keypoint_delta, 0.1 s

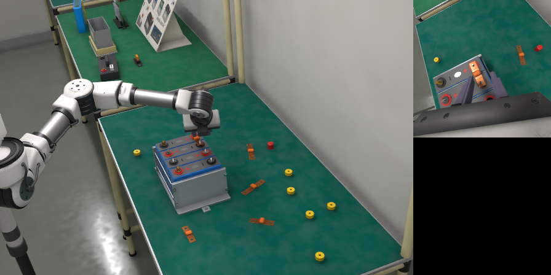R -100 984 1463, -8 82 57, 99 2 11, 37. Base. Camera 1160, -5 57 82, 100 8 0

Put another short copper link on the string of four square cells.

R506498478521501508522501490
